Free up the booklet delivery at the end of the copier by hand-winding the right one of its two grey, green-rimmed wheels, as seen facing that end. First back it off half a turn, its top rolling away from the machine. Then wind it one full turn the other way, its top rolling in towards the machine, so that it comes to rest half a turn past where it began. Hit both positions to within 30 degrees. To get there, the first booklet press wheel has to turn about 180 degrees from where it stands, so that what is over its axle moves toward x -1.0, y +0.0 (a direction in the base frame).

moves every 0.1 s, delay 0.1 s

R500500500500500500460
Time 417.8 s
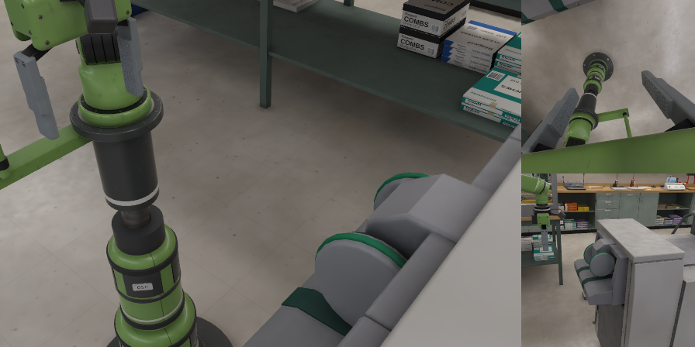C538 R454579376500600500436500423104

R512505496498500498460
R531514489496500495460
R547521484495500493460
R552523483494500493460
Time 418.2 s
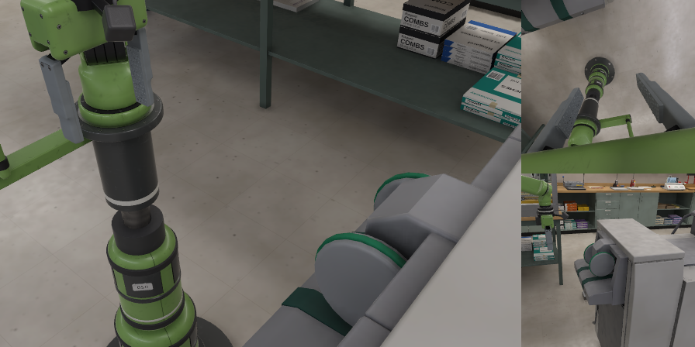C538 R461582373504600497436500423080

R552522483494500492460
R552521482493501492460
R552521482493501492460
R552521482493500492460
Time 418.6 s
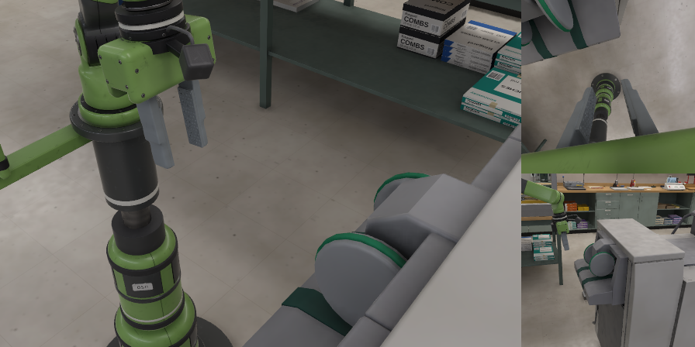C538 R481591366513598489436500423033

R552522482493500491500
R552522482493500491500
R553521482493500492500
R552520482494500492500
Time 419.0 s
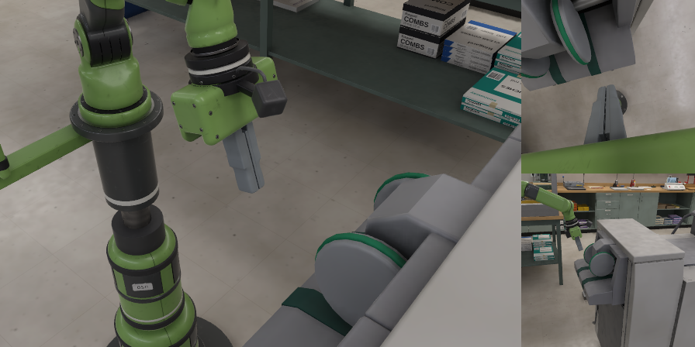C538 R501599360523595480436500423000

R541516486495500493500
R521509493
hold
hold
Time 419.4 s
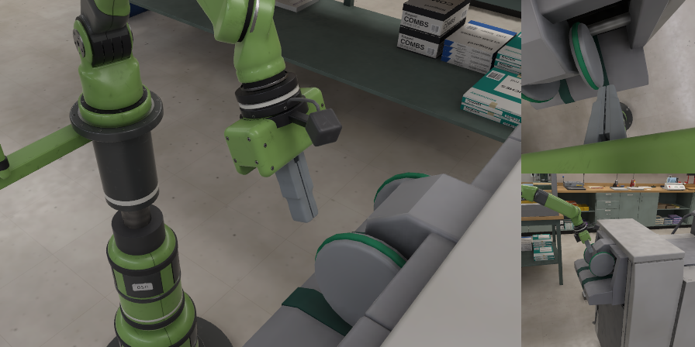C538 R514605355530592475436500423000

hold
R514504501
R529509502
R538513500
R535514497
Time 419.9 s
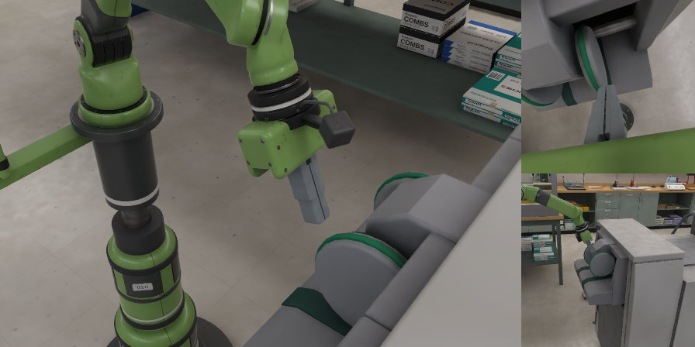C538 R519606356530592475436500423000

R521517498
R504519502
R490519509
R483518514
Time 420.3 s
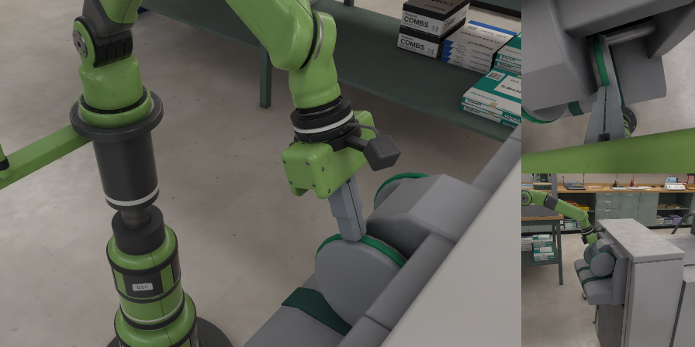C538 R528612355530592475436500423000

R481524515
R484527513
R488531510
R492532506
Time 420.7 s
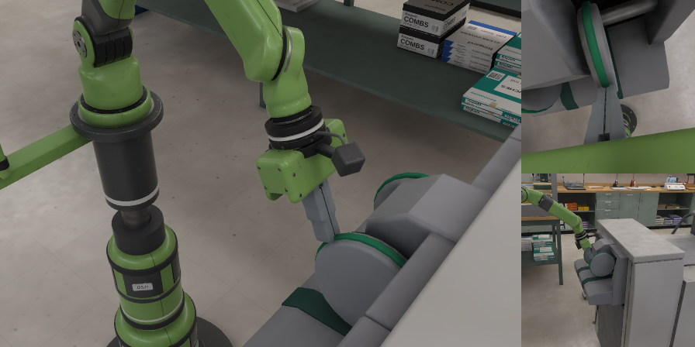C538 R521619361530592475436500423000

R497533502
R501532499
R500527499499499500500
R497518502
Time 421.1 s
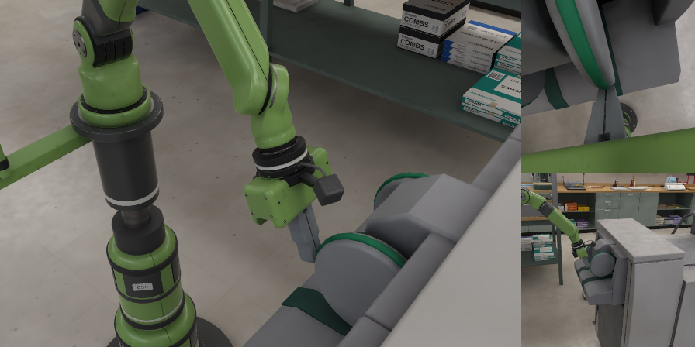C538 R519631363530592476436501423000

R491495507
R489472509
R495456503
R505454496
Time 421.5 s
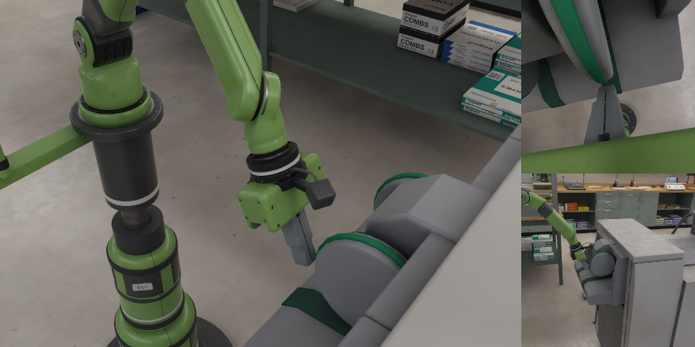C538 R516631365530592475436500423000

R515457487
R523462482
R528473477
R529485476
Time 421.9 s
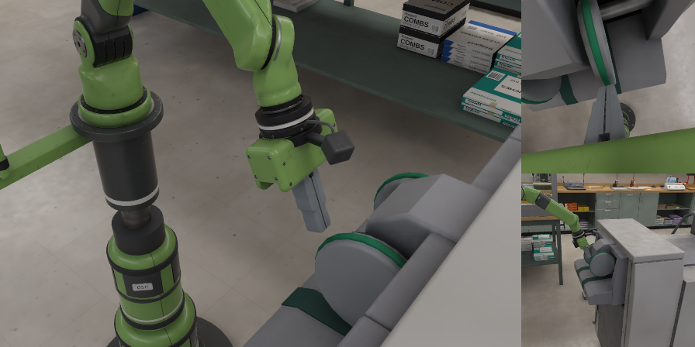C538 R521614361530592475436500423000

R519501484
R505513496
R491519508
R483519514
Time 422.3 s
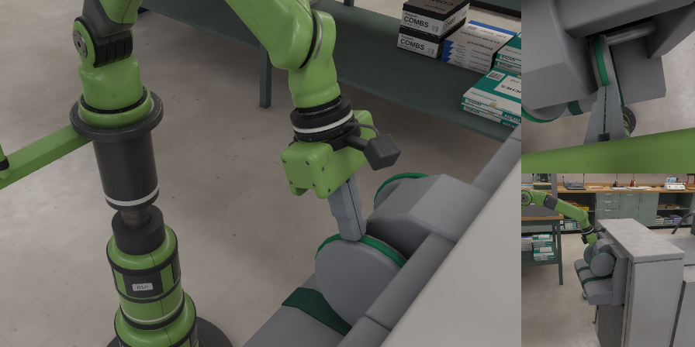C538 R528612355530592475436500423000

R481525516
R483529514
R488533510
R493535506
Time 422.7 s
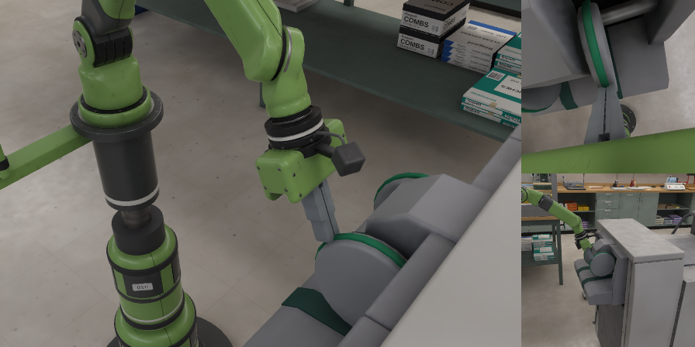C538 R521619361530592475436500423000

R498535501
R502532498
R504521497
hold
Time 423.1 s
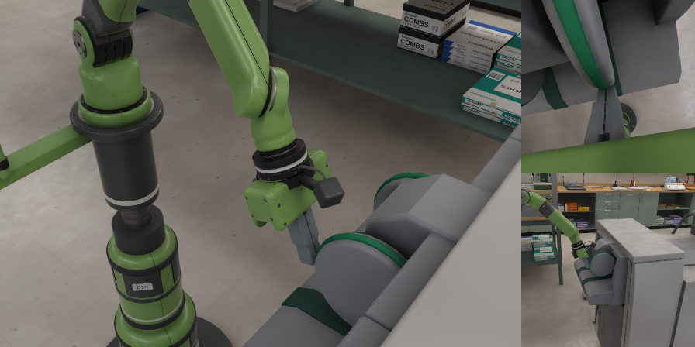C538 R518632363530592476436500423000

hold
hold
R502485499
R502472498
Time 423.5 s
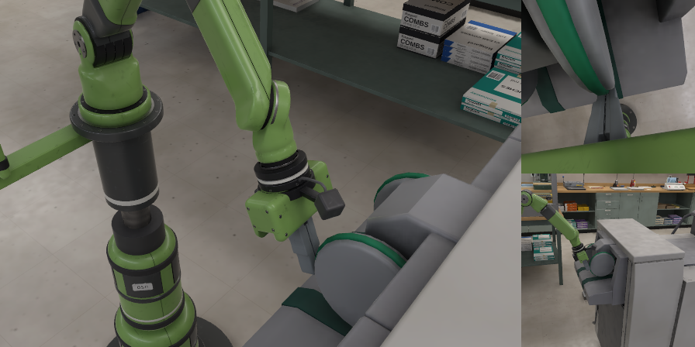C538 R519635363530592476436500423000

R506463495
R511463491
R517467486
R521473483
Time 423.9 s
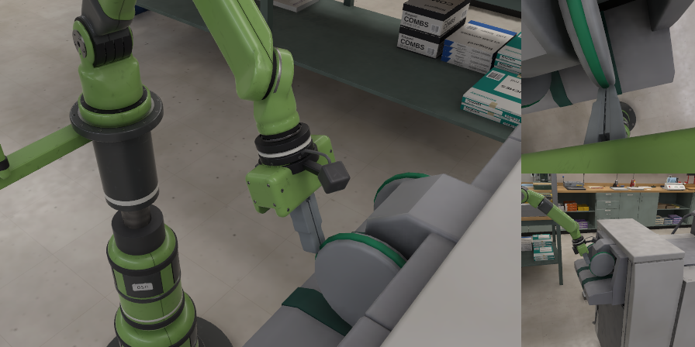C538 R519623363529593476436500423000

R525481480
R527486478
R527491478
R526493478
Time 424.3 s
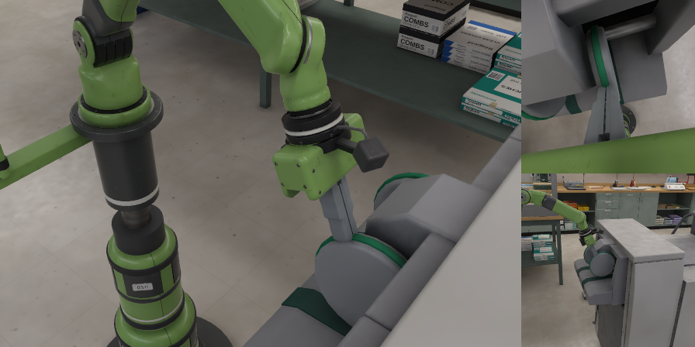C538 R528613356530592475436500423000

R521491483
R513489489
R494490505
R476495520
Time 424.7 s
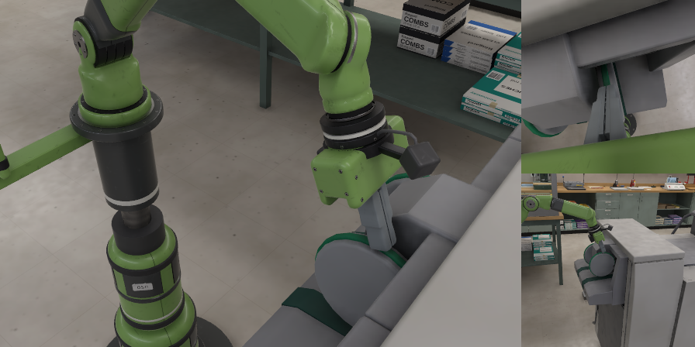C538 R536609349530592475436500423000

R466505528
R466514527
R469525526
R472533524
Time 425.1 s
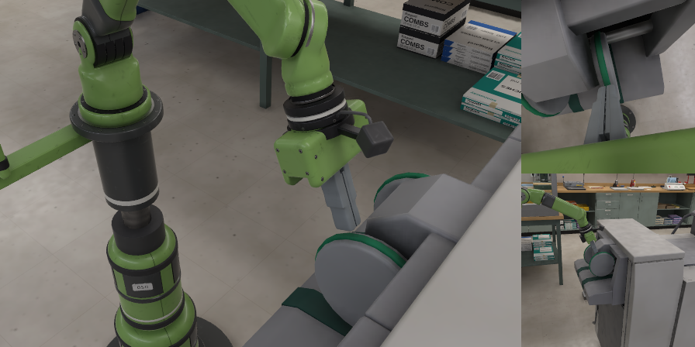C538 R525610358530592475436500423000

R477542519
R484546512
R496548503
R506543495
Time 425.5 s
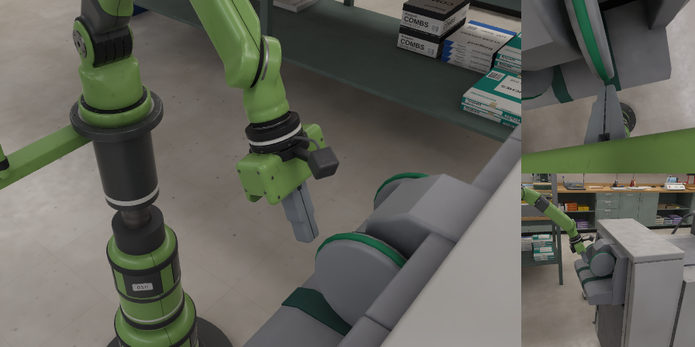C538 R516625365530592475436500423000

R511522492
R510497492
R506477495
R503470497
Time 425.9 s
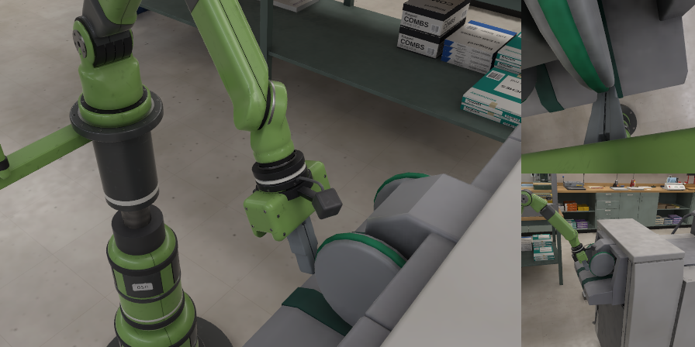C538 R519634363530592475436500423000

R507463493
R513465489
R518469485
R522475482
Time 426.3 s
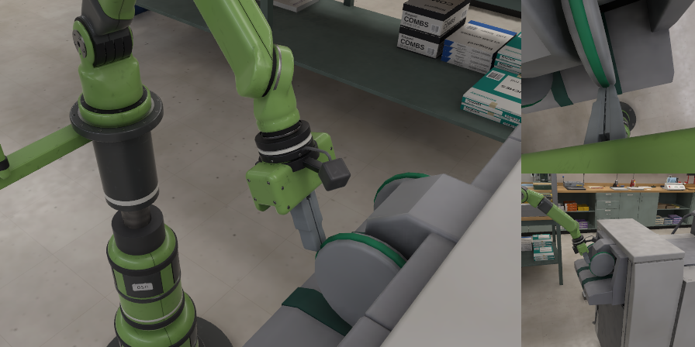C538 R519622363529593476436500423000

R525482479
R526488478
R526492479
R524493480
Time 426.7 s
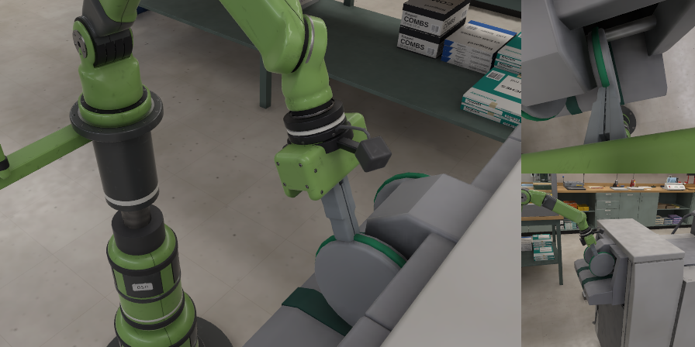C538 R528613355530592475436500423000

R521492483
R513490490
R494490505
R475495520
